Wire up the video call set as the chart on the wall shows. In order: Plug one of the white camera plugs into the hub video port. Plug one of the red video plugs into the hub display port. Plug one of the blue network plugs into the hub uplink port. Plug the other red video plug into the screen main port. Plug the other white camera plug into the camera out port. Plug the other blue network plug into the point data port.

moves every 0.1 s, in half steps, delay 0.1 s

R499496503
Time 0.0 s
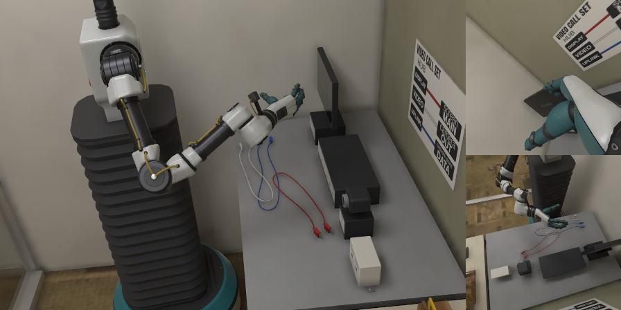C534 R518702628495504600599489505096t515488623i521606624m504606625r487607622l472604602e421723555

Rm500498500
Ri498500500m500481499r500489501l500498501
R499498504i496500500m500456485r500458494l502476507
Ri495500500m502446462r502437467l506446496
Rm502461457r503452448l507440467
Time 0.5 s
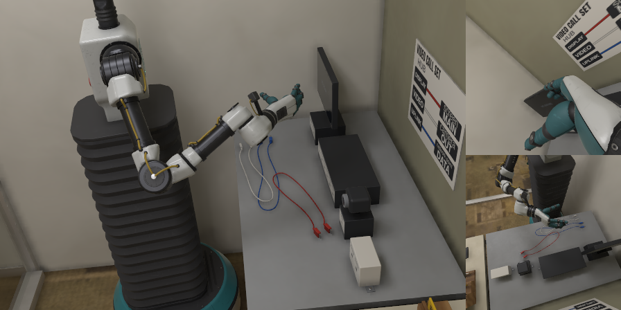C534 R517702628495504600599489505091t515488623i519605624m504582622r487588622l472596606e421723555

Ri498500500m502484471l504464455
Rl501491467
Rm500499494l500501488
Rm500500495r500500495l501501495
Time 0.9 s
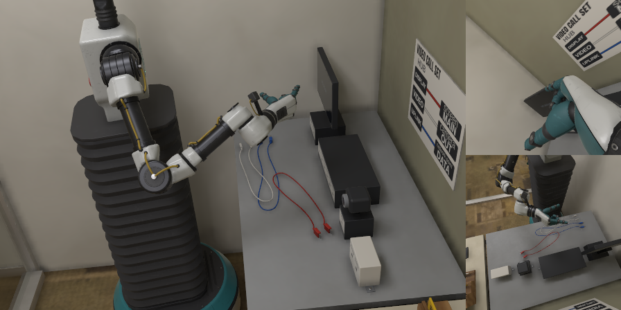C534 R517702629495504600599489505071t515488623i515605624m506543579r490540571l478538565e421723555

R499500503l501501496
R499512503r500500498l501500498e501510496
R499526503r500500499l500500499e501526496
R499542504e501540496
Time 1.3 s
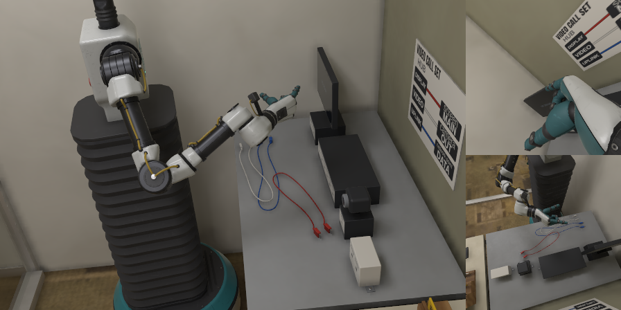C534 R517703628495504600599489506072t515488623i515606624m506543574r490540566l479539560e421723555

R501548502e501542496
R501548502e501542496
R499544503e500540494
R499538504e502538493
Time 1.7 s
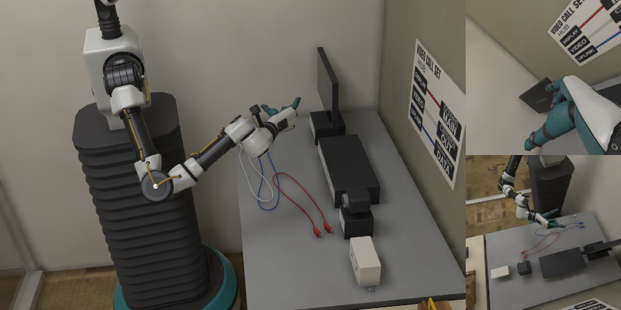C534 R518714628495504600599489505072t515488623i515606624m506543574r490540566l479539560e420733555

R499538504e501536491
R499536503e501534491
R499534503e501532489
R499536503e501534491
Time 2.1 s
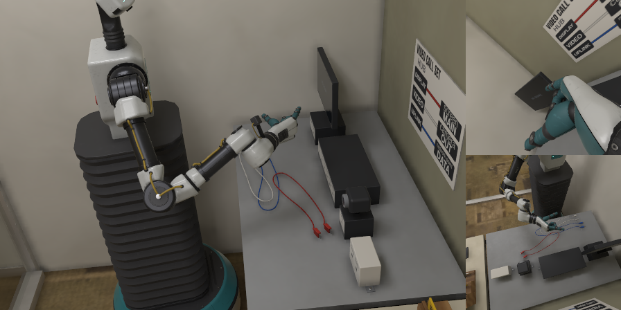C534 R518723629495504600599489505072t515488623i515606624m506543574r490540566l479539560e421742554

R499536504e503534491
R499536504e503534489
R499530503e504530486
R499522503e505526482
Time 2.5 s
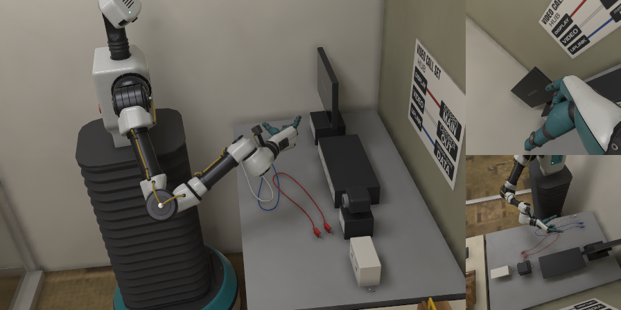C534 R518732629495504600599489506072t515488623i515606624m506543574r490540566l479539560e421750553

hold
hold
hold
hold
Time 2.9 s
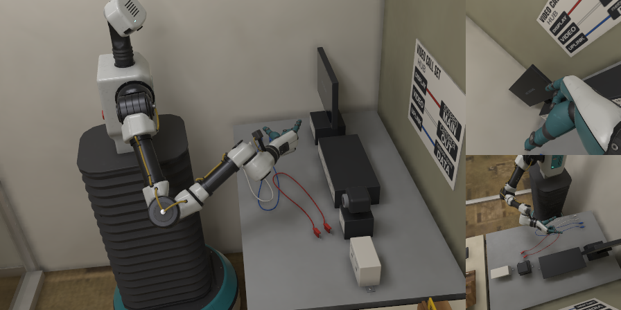C534 R518734628495504600599489505072t515488623i515606624m506543574r490540566l479539560e422753551

hold
R499498503
B498502506
B493506518
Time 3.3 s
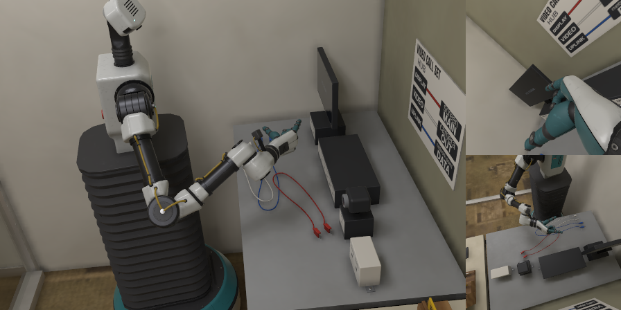C534 R518735628495504600599489505072t515488623i515606624m506543574r490540566l479539560e422753551

B487510532
B482513545
B477516555
B473519565
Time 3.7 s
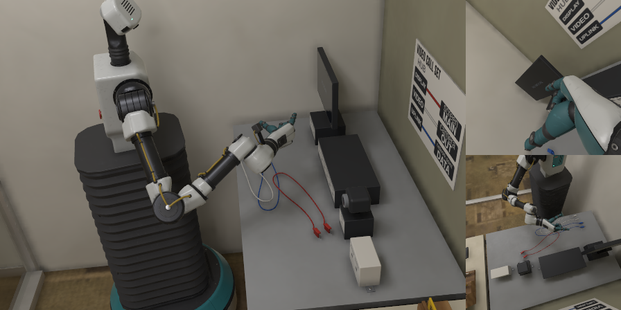C534 R514735642486504599598489514072t515488623i515606624m506543574r490540566l479539560e425753557

B471521571
B470522575
B469521576
B470521575
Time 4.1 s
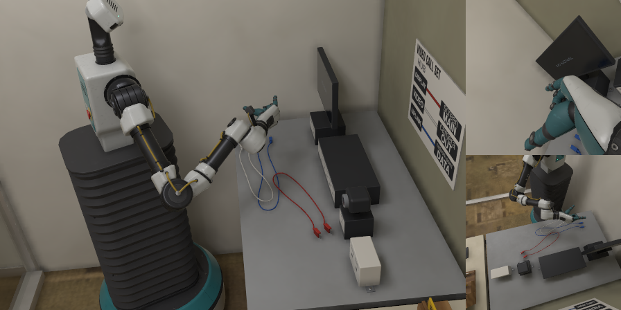C534 R499735674466504594594489534072t515488623i515606624m506543574r490540566l479539560e429753572

B472520569
B475518561
B479515551
B484512540
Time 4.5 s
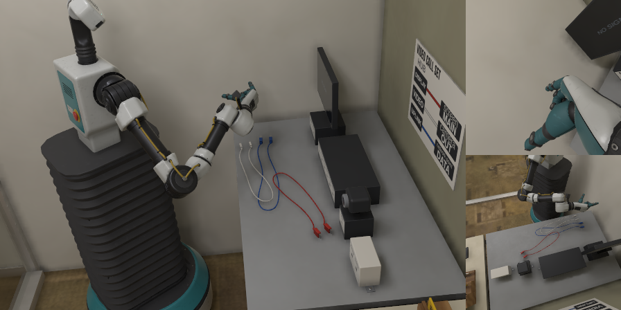C534 R478734702448504585585489552072t515488623i515606624m506543574r490540566l479539560e431753587

B490508526
B495504513
hold
hold
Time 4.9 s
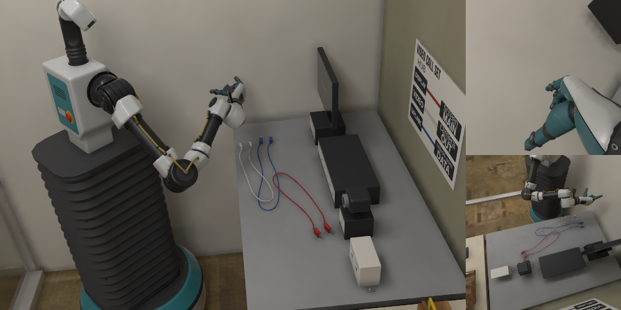C534 R467734712441504580580489559072t515488623i515606624m506543574r490540566l479539560e431753594

hold
hold
hold
R498504494493504498500t500509502i500491502
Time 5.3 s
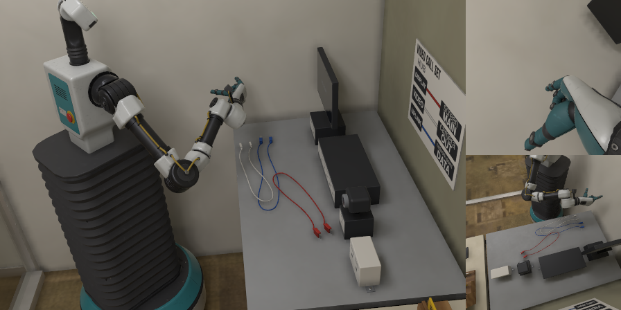C534 R468735712441504580580489559072t515488623i515606624m506543574r490540566l479539560e431753594

R502518485484508495500t500512502i500489502
R504532472472514490500t500513501i500486501
R505542463465518488500t500510500i500489500
R506548458458520486500t500509499i500490499
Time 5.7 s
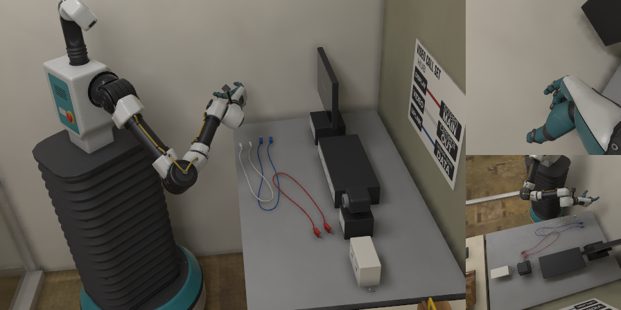C534 R469739708446515583583493556053t515500625i515593626m506543574r490540566l479539560e430751589

R507554456454522485500t500509500i500490500
R510556457454522485500t500510500i500488500
R510556457455522485500t500510500i500488500
R508552460455522485500t500509500i500488500
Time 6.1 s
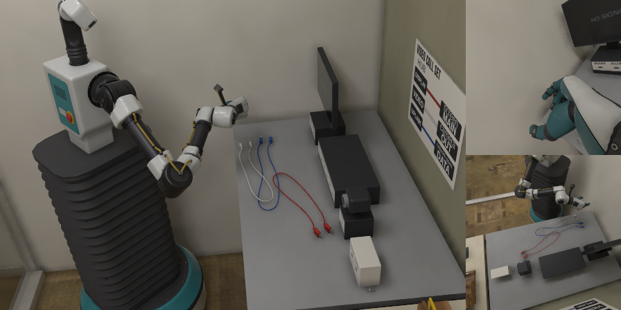C534 R472752699462547580590499544034t515512625i515579626m506543574r490540566l479539560e426747581

R508548464460520485500t500509500i500495500
R504538474467516489500t500510500i500495500
R503526482477512493500t500505499i500492499
R501514491t500503500i500498500
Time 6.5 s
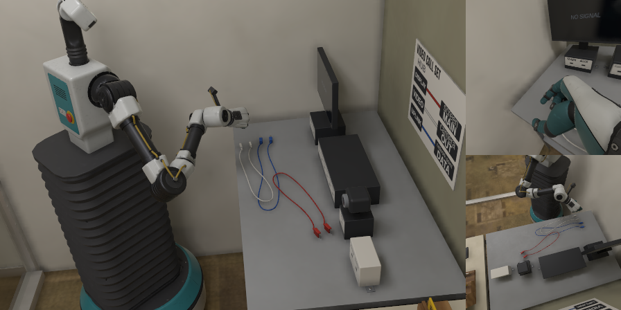C534 R474763690478570568595500530018t515523625i515569626m506543574r490540566l479539560e420753584

Rt500508498i500493498l500500499
R498500501498500501500t500501500i500502500l500501500
Rl500500501
Rl500500501
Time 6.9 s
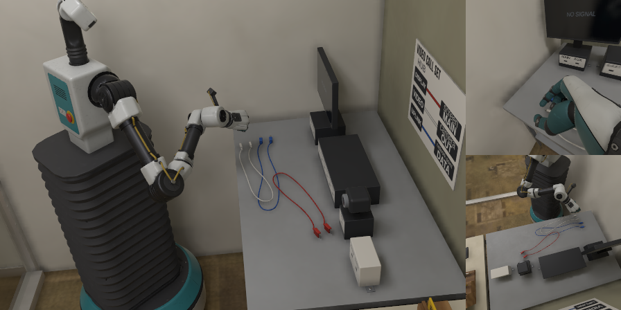C534 R475765688481574564596500528008t515530624i516562624m506543574r490540566l479539559e418755586

Ri499502500
hold
R497496505
hold
R497496505
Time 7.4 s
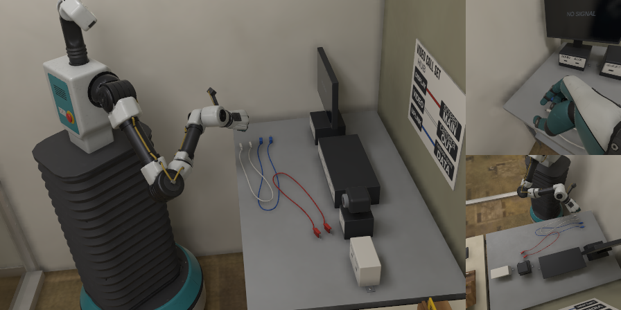C534 R475765689481574564596500528013t515527624i515566625m506543574r490540566l478539560e418756586

hold
hold
hold
R497516499
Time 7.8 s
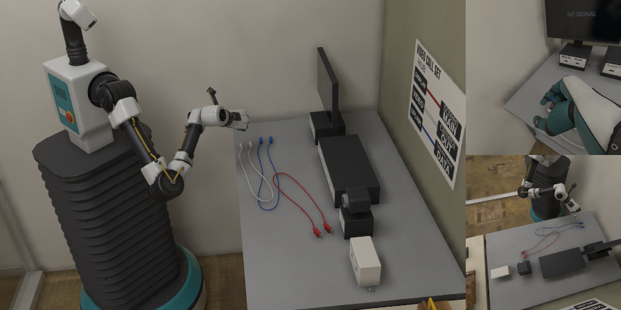C534 R475765689481574564596500528013t515527624i515566625m506543574r490540566l478539560e418757587

R497534497
R496554495
R496564493
R494560494
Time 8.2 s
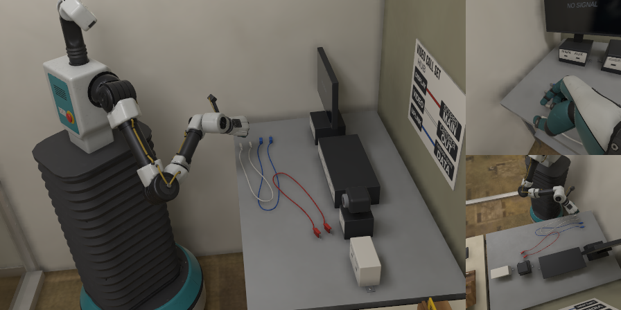C534 R474773688481574564596500528013t515527624i515566625m506543574r490540566l478539560e413759587

R496544495
R497524497
hold
hold
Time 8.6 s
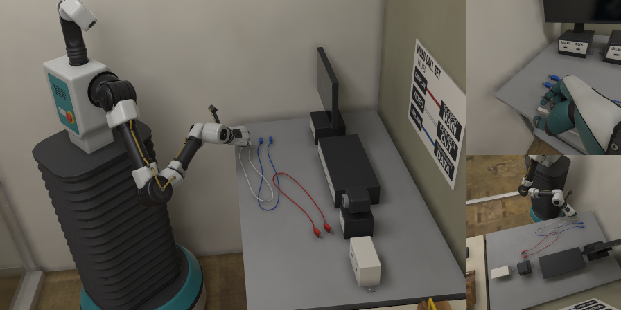C534 R474782687481574564596500528013t515527624i515566625m506543574r490540566l478539560e407762588

hold
hold
hold
R501496502
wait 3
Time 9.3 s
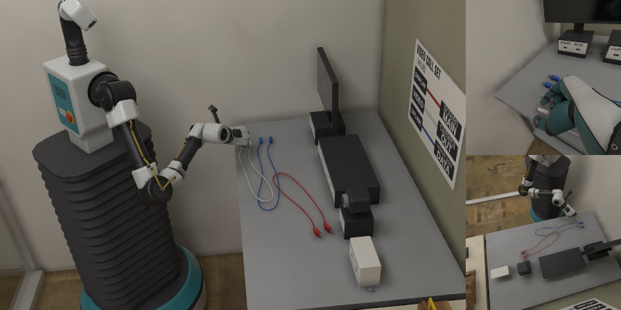C534 R474782687481574564596500528013t515527624i515566625m506543574r490540566l478539560e407762588

R503502503500504500500
R506508506500508500500
R510516512500510500500
R512522513499512498500
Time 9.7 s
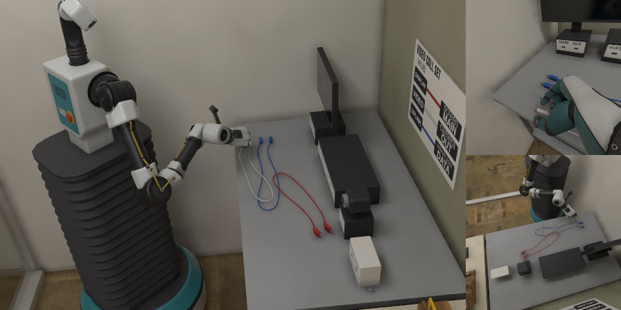C534 R475783687484574565597500524013t515527624i515566625m506543574r490540566l478539560e406764591

R512524511499510498500
R511524509500506500500
R509520508
R504518505
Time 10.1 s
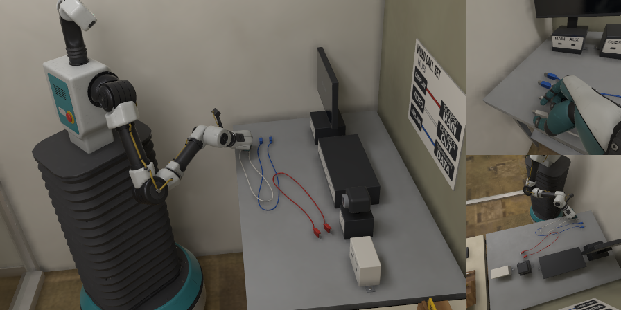C534 R478789689488574566598500518013t515527624i515566625m506543574r490540566l478539560e401769599

R501512502
R499506503
hold
R498500501
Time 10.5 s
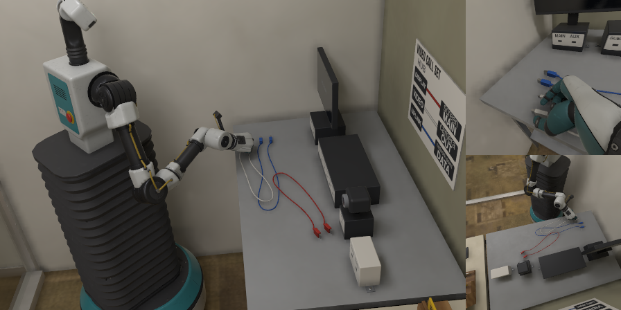C534 R479791690488574566598500518013t515527624i515566625m506543574r490540566l478539560e400770600

hold
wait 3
R498496501
hold
R499496496
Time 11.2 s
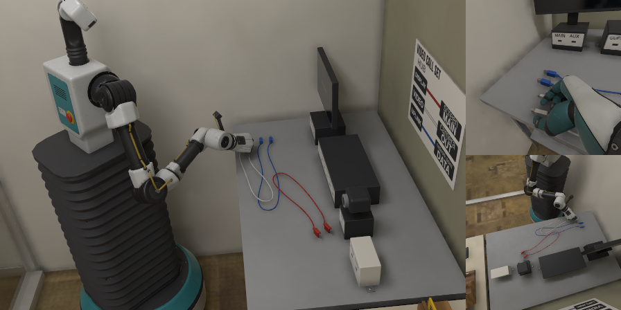C534 R479791690488574566598500518013t515527624i515566625m506543574r490540566l478539560e400770600

R499494496500502500500
R499494496
R497496499
hold
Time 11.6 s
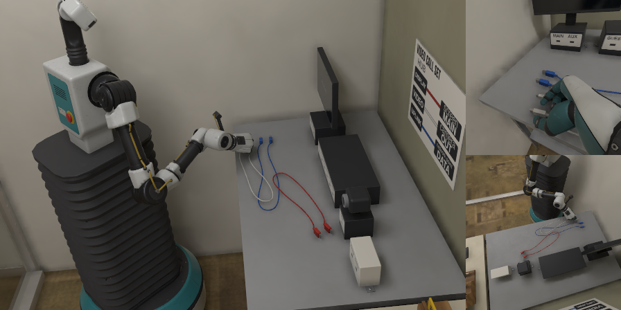C534 R479791689488574566598500517013t515527624i515566625m506543574r490540566l478539560e400769599

hold
Rt500505500i500497500
hold
Rt500505500i500496500
Rt500504500i501496500
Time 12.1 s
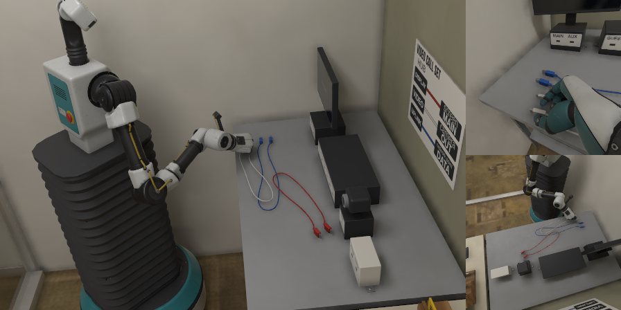C534 R478791689488574566598500517007t515531624i515564625m506543574r490540566l478539560e400769599

Rt500504500i501496500
Rt499504500i500496500
Rt500504500i500496500
Rt500504500i500496500
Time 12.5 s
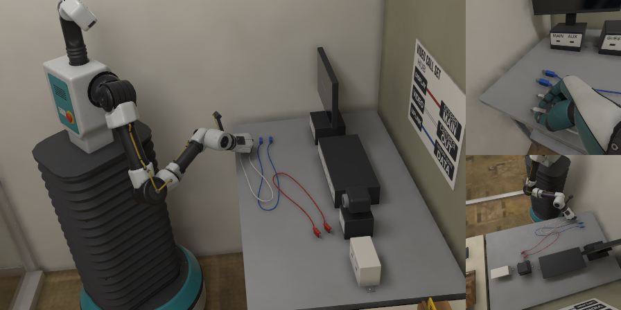C534 R478791689488574566598500517000t515536624i516559625m506543574r490540566l478539560e400769599

Rt500500499i500499500
Rt500504498i500496498r500501499l500500499
Rt501507498i501494498m500500497r500500497l501500497
Rt501507498
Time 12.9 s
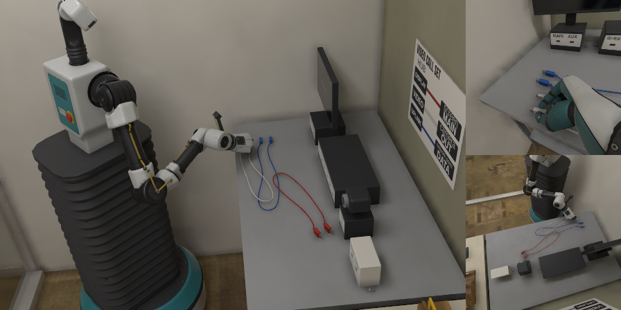C534 R478791689488574566598500517000t515537624i516557625m506543574r490540565l478539559e400769599

Rm500500497r500500497l501500497
Ri501494498m500500497r500500497
Rm500500497r500500497l500500498
Rm500500497r500500497l500500498
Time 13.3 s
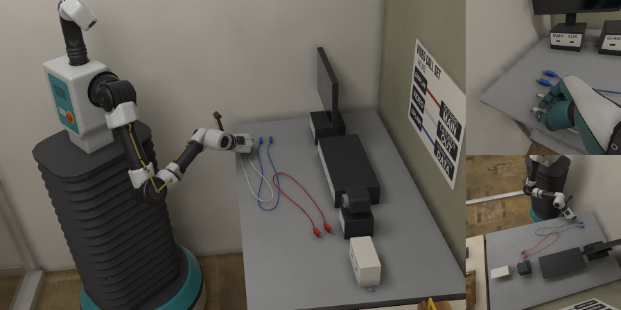C534 R479791689488574566598500517000t515537624i516557625m506544570r490540561l479539556e400769599

R498492501
R498486501m500500497r500501498l500501498
R498476501
R501468502
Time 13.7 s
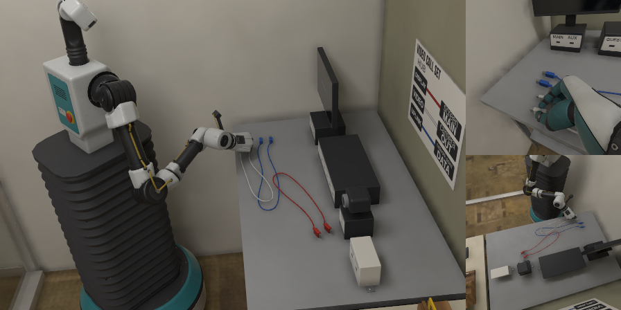C534 R478789688488574566598500517000t515537624i516557625m506544566r491540559l479540553e401769598

R499460503m500501499r499501499l500501499
R499456503
R498462501
R498472501
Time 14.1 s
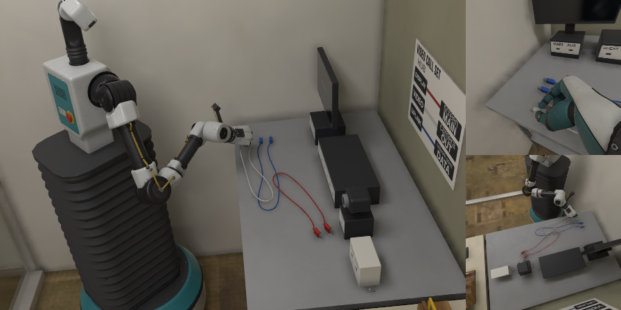C534 R479781689488574566598500517000t515537624i516557625m506545565r490541557l478541552e404767596

R498484501
R499492503
hold
hold
hold
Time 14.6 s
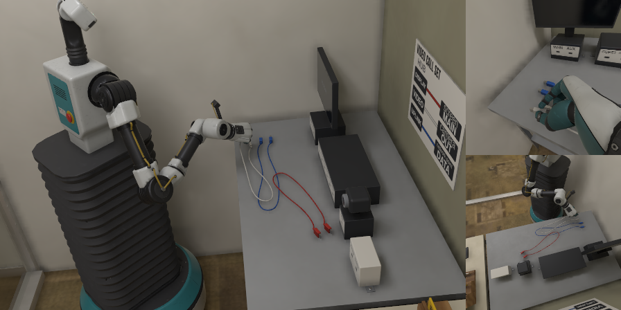C534 R478779688488574566598500517000t515537624i516557625m506545565r490541557l478541552e406766595

hold
hold
R498498501
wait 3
B501499496
B504496484
B508492467
B512489452
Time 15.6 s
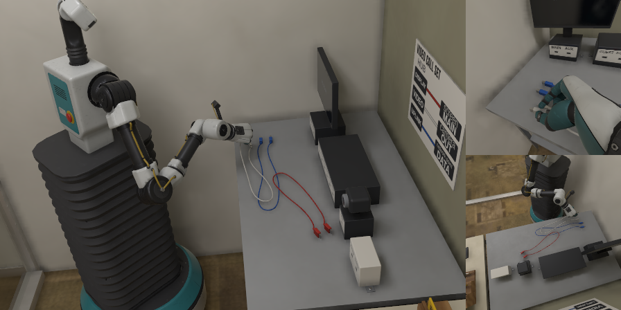C534 R480779686490574566599500516000t515537624i516557625m506545565r490541557l478541552e406766594

B515486440
R501500502 B517484434
B517484432
B516485437
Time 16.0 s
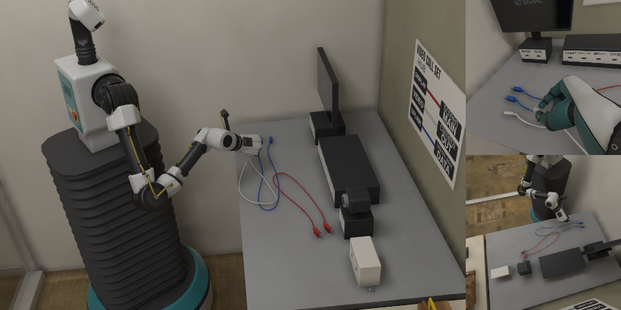C534 R491779664501574567600500499000t515537624i516557625m506545565r490541557l478541552e403766585

B513488447
B510491460
B506495476
hold
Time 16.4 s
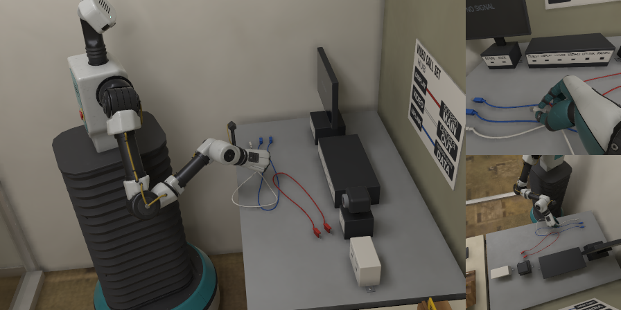C534 R498779640511574566599500483000t515537624i516557625m506545565r490541557l478541552e398766577

hold
hold
hold
hold
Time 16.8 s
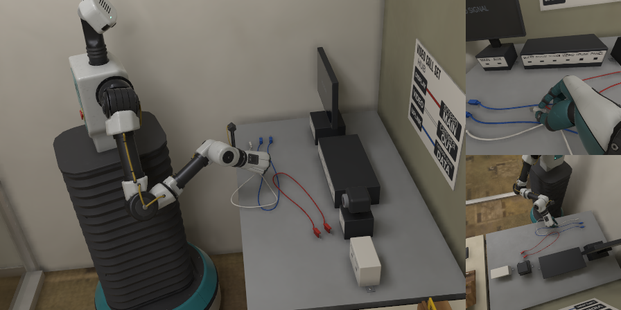C534 R498779639512574566598500482000t515537624i516557625m506545565r490541557l478541552e398766577

R506494498506504505500
R511486495511510509500
R520480490517516516500
R527480485524522522500
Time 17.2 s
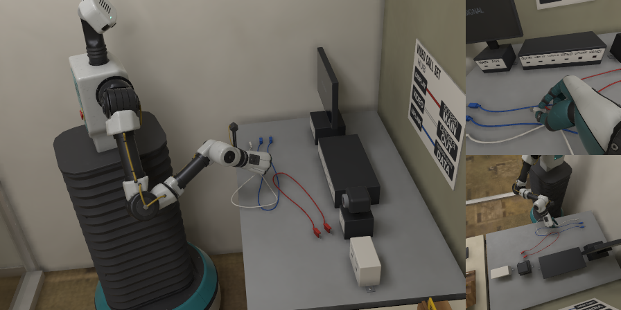C534 R499778638512572569598504478000t515537624i516557625m506545565r490541557l478541552e399765575

R533480484527526527500
R532480482530528528500
R534482481532530528500
R534486481532530528500
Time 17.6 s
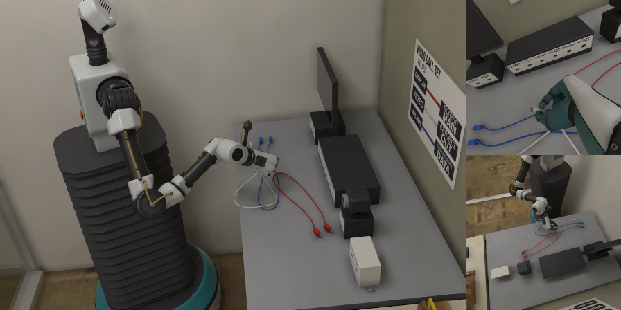C534 R506774635513560579589527464000t515537624i516557625m506545565r490541557l478541552e407759569

R533490484532528530500
R533492484532528530500
R532494482532528528500
R532496482532530528500
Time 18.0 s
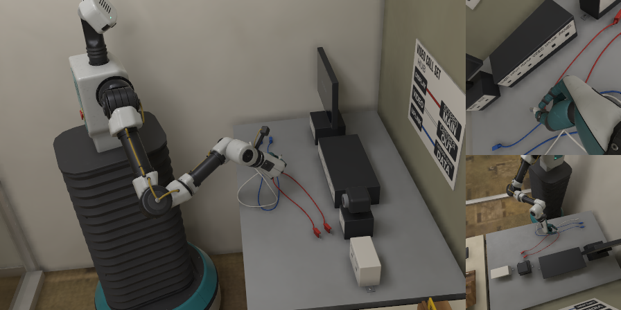C534 R513772631520543588572555457000t515537624i516557625m506545565r490541557l478541552e413754565

R530498482530528528500
R531500484530528530500
R533504484532528530500
R533506484532530528500
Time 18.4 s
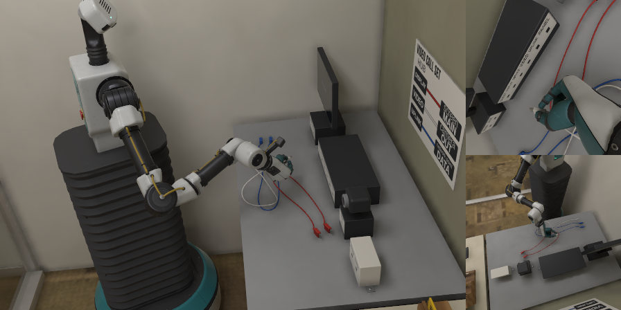C534 R521771627531528591548578459000t515537624i516557625m506545565r490541557l478541552e418751564

R531508484532530528500
R529510485532530530500
R531512484530528528500
R531516484530528528500
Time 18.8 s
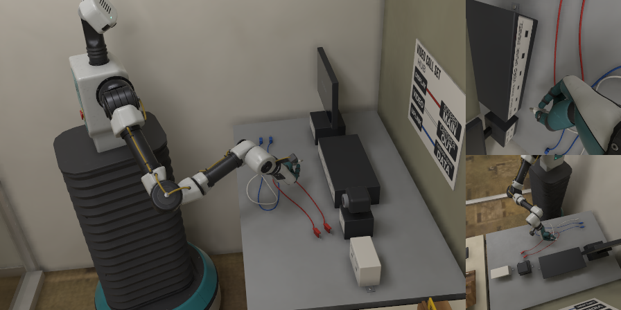C534 R529773623546515587522594473000t515537624i516557625m506545565r490541557l478541552e422751566

R532520488527524525500
R532524490523520520500
R534524494515514514500
R535524498509510508500
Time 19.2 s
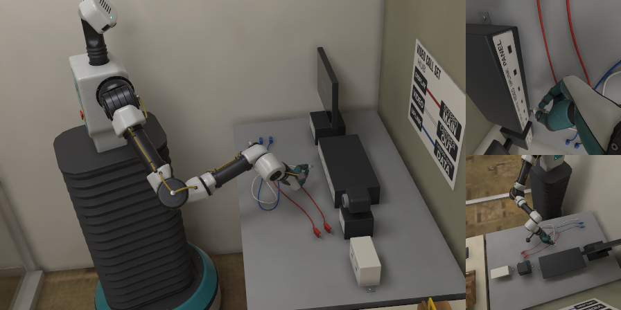C534 R537778620559508580500600490000t515537624i516557625m506545565r490541557l478541552e427752571

R530520501503504503500
R524518503501502502500
R516510503
R509504501
